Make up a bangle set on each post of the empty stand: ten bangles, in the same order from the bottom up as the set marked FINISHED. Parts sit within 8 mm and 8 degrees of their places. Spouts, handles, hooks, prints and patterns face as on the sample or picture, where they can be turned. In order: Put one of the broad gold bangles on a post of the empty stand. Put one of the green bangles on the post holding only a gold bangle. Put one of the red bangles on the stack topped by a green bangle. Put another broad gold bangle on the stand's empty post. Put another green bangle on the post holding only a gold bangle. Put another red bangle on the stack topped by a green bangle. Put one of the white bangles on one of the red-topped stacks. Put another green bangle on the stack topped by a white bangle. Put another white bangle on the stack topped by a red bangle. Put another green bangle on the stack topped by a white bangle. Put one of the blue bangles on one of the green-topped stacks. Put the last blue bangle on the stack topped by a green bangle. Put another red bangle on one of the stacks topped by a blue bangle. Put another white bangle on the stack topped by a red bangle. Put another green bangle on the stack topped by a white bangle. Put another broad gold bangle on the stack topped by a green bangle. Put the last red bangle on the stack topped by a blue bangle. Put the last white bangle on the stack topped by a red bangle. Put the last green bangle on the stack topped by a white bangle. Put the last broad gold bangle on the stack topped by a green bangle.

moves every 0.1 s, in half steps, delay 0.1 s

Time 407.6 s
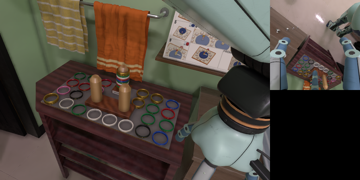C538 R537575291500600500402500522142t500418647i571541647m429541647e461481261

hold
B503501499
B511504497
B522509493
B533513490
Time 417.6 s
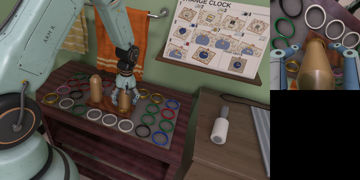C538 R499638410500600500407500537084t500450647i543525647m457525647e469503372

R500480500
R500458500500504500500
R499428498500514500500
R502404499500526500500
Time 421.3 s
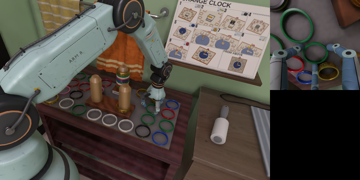C538 R537657417500600500486500599072t500458647i539522646m462522647e493530378

R499484498t500508498i489494498m511494498
R498460501498498501500t500509498i488493497m512493497
R496428500500490500500i489493498
R490404499500482500500m511494498
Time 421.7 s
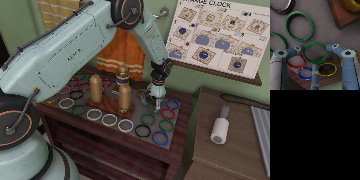C538 R537651417500600500484500599068t500459646i537522646m463521646e491527377

R482394497500476500500
R472394496498472501500m510494498
R458400493498470501500
R445406491500470500500
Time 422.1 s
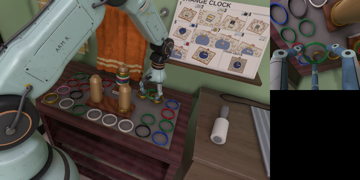C538 R532628416500600500466500594068t500459646i537521646m463521646e483512371

R430420489500470500500
R416434486498472501500
R403456484498472501500
R401474484499474503500
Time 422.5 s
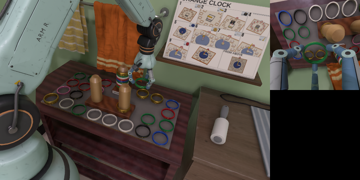C538 R513611413501600500444500583068t500459646i537521646m463521646e466494361

R416494486499482503500
R439506488498490501500
R466508495
R486506499
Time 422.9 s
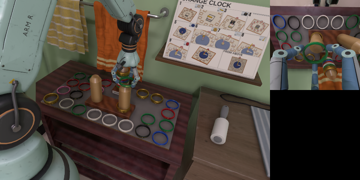C538 R499610410501600500436501577068t500459646i537521646m463521646e459490358

hold
R500502500
hold
hold
R502512499
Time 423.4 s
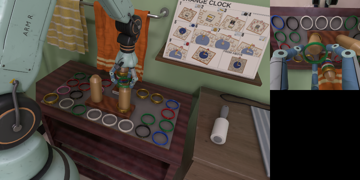C538 R498611410500600500436500577068t500459646i537521646m463521646e459490358

R502526499
R503546501
R503564501500498500500
R500572500
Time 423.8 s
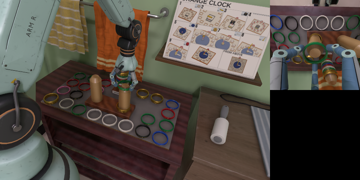C538 R499617410500600500436500577068t500459646i537521646m463521646e461492361

R500574500
R500568500
R500560500
R500542500
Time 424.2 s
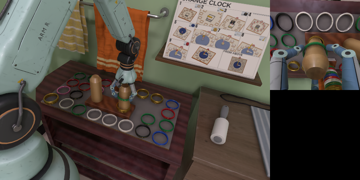C538 R499634410500600499436500577068t500459646i537521646m463521646e468501370

R500526500t500506499i492494499m508495499
R500512500t500502500i497498500m503498500
R500506500t500499500i501501500m499501500
Rt500497500i503502500m497502500
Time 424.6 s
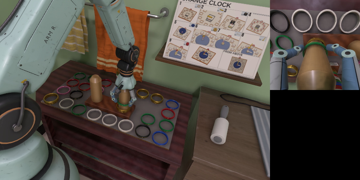C538 R499639410500600500436500577069t500458646i538521647m463521647e469503372

Rt500495500i504503500m496502500
Rt500493500i506503500m494503500
Ri504502500m496503500
Ri502501500
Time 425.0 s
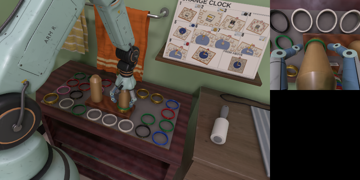C538 R499639410500600500436500577081t500452647i543524647m458524647e470504372

R500496500m499501500
R499478498500498500500
R499454498500494500500
R500424500500486500500
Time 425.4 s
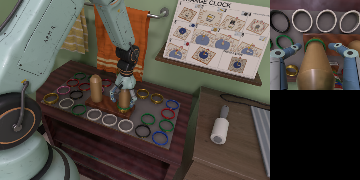C538 R499637410500600500435500576084t500450646i544525647m457525647e469502371

R504402500500478500500
R524404493500474500500
R547420485498472501500
R577456481498470501500
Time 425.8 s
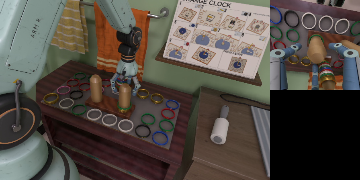C538 R501618410501600500425500566084t500450646i544525647m457525647e463493362

R598490480500470500500t500501500i499500500m501499500
R606518482500470500500t500505500i494497500m506497500
R607536486500472500500t500501500i499500500m501500500
R598550491500474500500
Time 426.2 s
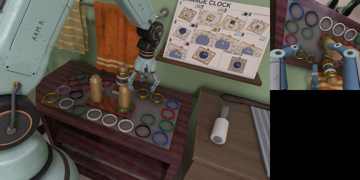C538 R521614405500600500412500547081t500451646i542524647m458524647e471496360

R592562497501478497500t500499500m498501500
R586572506501486497500i501500500
R582580511
R573586516
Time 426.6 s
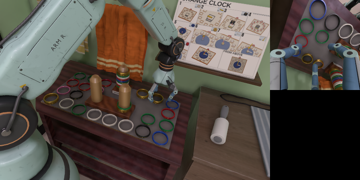C538 R541627405499600500405499532081t500451646i542524647m458524647e486509365

R564588520
R548578520
R532562518
R516540511
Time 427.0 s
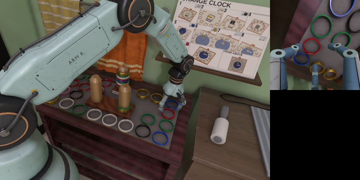C538 R556646408499600500405499532081t500451646i542524647m458524647e500531370

R505520504
hold
hold
hold
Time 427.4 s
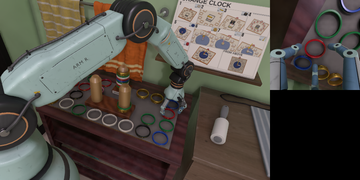C538 R557650409500600500405500532081t500451646i542524647m458524647e501533371

R498520501t500502500i497499500m503498500
R498540501t500506499i492496499m507495499
R498538501t500505500i496498500m504497500
R500522500t500505500i496497500m504498500
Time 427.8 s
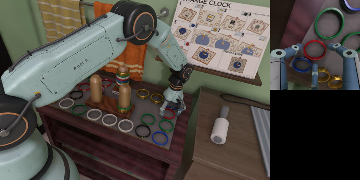C538 R557654409500600500405500532075t500454646i539523646m461523646e501536372

R500510500t500501500i498499500
R500504500t500504500i493496499m507496499
R498488501t500507499i489494498m511494498
R491468501500498500500t500508499i488493498m512493498
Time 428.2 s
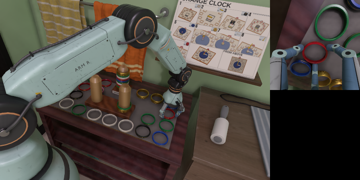C538 R557657410500600500405500532070t500457646i537521646m463521646e502537372

R477438500500496500500
R462416500500494500500m511494498
R449408501500492500500i489495498
R440414502498490501500
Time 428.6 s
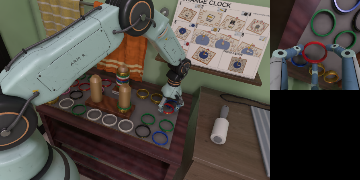C538 R552645410500600500405500530068t500457646i537520646m464520646e497526371

R433418501498490501500
R426424501498490501500
R418430501499488503500
R414436501499488503500
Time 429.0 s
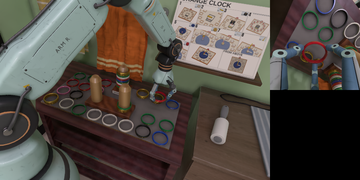C538 R538626410501600500403501523068t500457646i536521646m464520646e484509367

R411444501498490501500
R407450501498490501500
R402464501501490502500
R402476501501490502500
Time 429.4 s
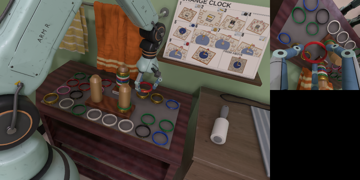C538 R518614410501600500401501514068t500457646i536521646m464520646e470496362

R418490501
R443500502498496501500
R466504502
R484504501
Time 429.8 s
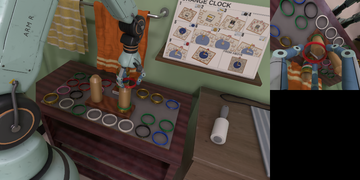C538 R501611410501600500400501509068t500457646i536521646m464520646e460490358

R496502500
hold
hold
R500516500
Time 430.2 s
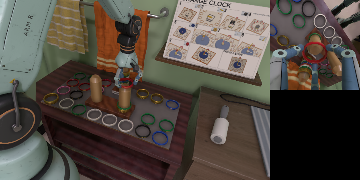C538 R499611411500600500400500509068t500457646i536521646m464520646e459490358

R498538501
R499568503i488495498m511495498
R501592502
R500596500
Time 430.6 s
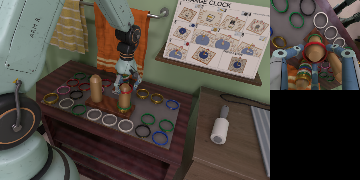C538 R498625411500600500400500509068t500457646i536521646m464520646e464496365

R500584500
R499556498
R499530498t500506499i491496498m509497498
R500514500t500502500i497499500m503499500
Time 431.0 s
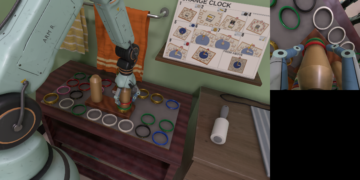C538 R498638411500600500400500509068t500457646i536521646m464520647e469502371

R500506500t500499500i501501500m499500500
Rt500497500i503501500m497501500
Rt500495500i504502500m496502500
Rt500493500i506503500m494504500
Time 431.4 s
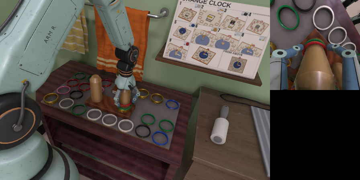C538 R498639411500600500400500509075t500454647i539522647m461522647e469503372

Rt500495500
Rt500498500i503502500m497502500
R500498500
R500482500
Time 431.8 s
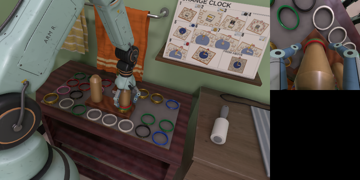C538 R498639411500600500400500509084t500450647i543525647m456525647e469503372

R500462500
R500434500500498500500
R501410502500494500500
R505402509500492500500
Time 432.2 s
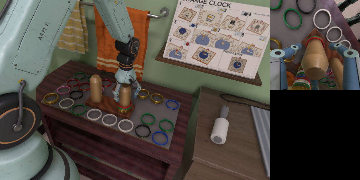C538 R498628411500600500400500508084t500450647i544525647m456525647e466499368

R513408520500492500500
R531434547499492498500
R547464569499492498500t500501500i499499500m501500500
R556502580500490500500t500505500i494497500m506497500
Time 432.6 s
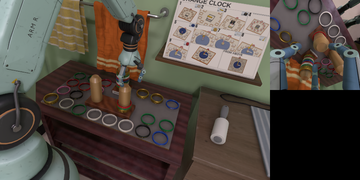C538 R503611418501600500400501501084t500450647i544525647m456525647e462493362

R555532579500490500500t500501500i499500500m501500500
R551556572499490498500
R547572565501490497500t500499500i502501500
R541584555503492498500i501500500
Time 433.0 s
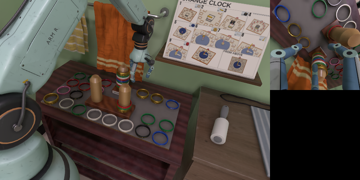C538 R515619434501600499400501494081t500451647i542524647m458524647e470505374

R536590546503492498500
R531596539501492497500
R525596534501492497500
R517580525
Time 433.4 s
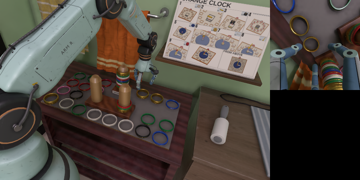C538 R522638444502600499401502488081t500451647i542524647m458524647e478523385

R512560516502496499500
R506536506
R501518502502500499500
R500506500
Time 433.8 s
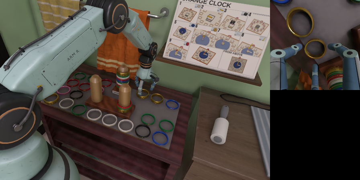C538 R525649447503600500401503485081t500451647i542524647m458524647e482535389

hold
hold
R499516498t500501500i499500500m501499500
R496532498t500504500i494497500m506497500
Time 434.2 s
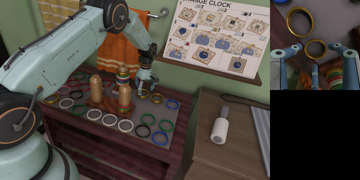C538 R525650447503600500401503486081t500451647i542524647m458524647e482535389

R496532498t500505500i496498500m504498500
R500520500t500505500i496497500m504498500
R500510500t500501500i500499500m501500500
R500504500t500504499i495497499m505497499
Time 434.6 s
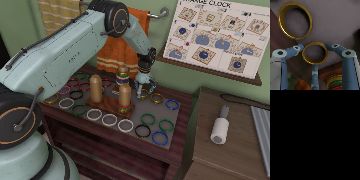C538 R524656446503600500401503486072t500456647i538522647m462522647e483539391

Rt500507499i490494498m510494498
R500498500t500509498i487493497m512493497
R498480497
R498456492i489494498
R491426482t500508499
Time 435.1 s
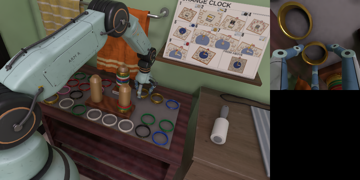C538 R524654446503600500401503486068t500458646i536521646m464521646e482537390

R483404473
R476394465
R471398461
R462404458499504503500
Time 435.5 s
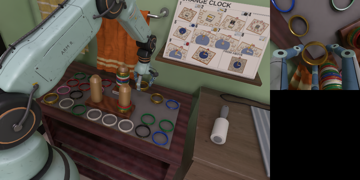C538 R521635441503600501401503486068t500458646i536521646m464521646e478521383

R451410455499508503500
R437422452498514501500
R426434452498518501500
R412452456499520503500
